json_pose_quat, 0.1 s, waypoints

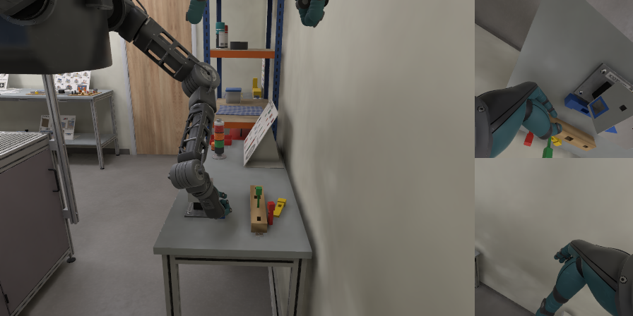R 438 -411 588, 0 0 -100, 100 0 0, 96, tips 15 -12 123, 21 106 124, 4 106 125, -13 107 122. L 374 136 81, 44 86 -25, -15 35 93, 6, tips 15 -32 124, 15 -62 125, 6 -44 75, -10 -40 66. Base. Camera 432 -763 557, -2 94 -34, 100 3 1
{"right": {"position": [0.438, -0.411, 0.588], "rotation": [0.000, -0.707, -0.707, 0.000], "gripper": 0.096, "thumb": [0.015, -0.012, 0.123], "index": [0.021, 0.106, 0.124], "middle": [0.004, 0.106, 0.125], "ring": [-0.013, 0.107, 0.122]}, "left": {"position": [0.374, 0.136, 0.081], "rotation": [0.227, 0.068, 0.789, 0.567], "gripper": 0.006, "thumb": [0.015, -0.032, 0.124], "index": [0.015, -0.062, 0.125], "middle": [0.006, -0.044, 0.075], "ring": [-0.010, -0.040, 0.066]}, "base": [0.000, 0.000, 0.000]}

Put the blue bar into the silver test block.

{"left": {"position": [0.375, 0.143, 0.079], "rotation": [0.173, 0.169, 0.811, 0.533], "gripper": 0.016, "thumb": [0.015, -0.025, 0.124], "index": [0.015, -0.069, 0.125], "middle": [0.006, -0.043, 0.075]}, "base": [0.000, 0.001, 0.000]}
